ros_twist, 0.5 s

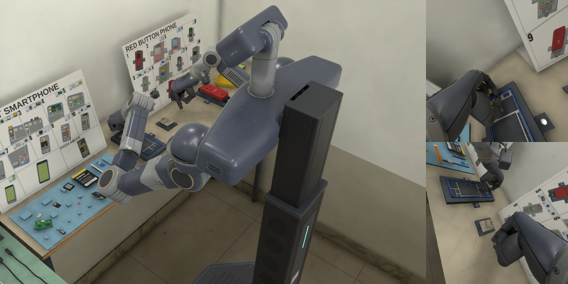R 485 -215 76, 0 0 -100, 77 64 0, 0, tips 21 44 80, 17 48 125, 6 44 74, -10 40 66, -22 39 60. L 587 -10 20, 5 -7 -100, -100 -3 -5, 1, tips 18 -35 106, 19 -56 108, 7 -45 65, -10 -42 57, -21 -41 52. Base. Camera -434 849 1078, 45 -62 -64, -79 -61 4

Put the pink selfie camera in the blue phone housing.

right_twist: {linear: {x: 0.000, y: 0.000, z: 0.000}, angular: {x: 0.00, y: 0.00, z: 0.00}}
right_gripper: {position: 0.000}
right_thumb: {thumb_x: 0.000, thumb_y: 0.000, thumb_z: 0.000}
right_index: {index_x: 0.000, index_y: 0.000, index_z: 0.000}
right_middle: {middle_x: 0.000, middle_y: 0.000, middle_z: 0.000}
right_ring: {ring_x: 0.000, ring_y: 0.000, ring_z: 0.000}
right_little: {little_x: 0.000, little_y: 0.000, little_z: 0.000}
left_twist: {linear: {x: 0.001, y: 0.000, z: -0.006}, angular: {x: 0.00, y: 0.01, z: 0.00}}
left_gripper: {position: 0.000}
left_thumb: {thumb_x: 0.001, thumb_y: 0.007, thumb_z: 0.004}
left_index: {index_x: -0.001, index_y: -0.006, index_z: 0.004}
left_middle: {middle_x: 0.000, middle_y: 0.000, middle_z: 0.000}
left_ring: {ring_x: 0.000, ring_y: 0.000, ring_z: 0.000}
left_little: {little_x: 0.000, little_y: 0.000, little_z: 0.000}
cmd_vel: {linear: {x: 0.000, y: 0.000}, angular: {z: 0.000}}
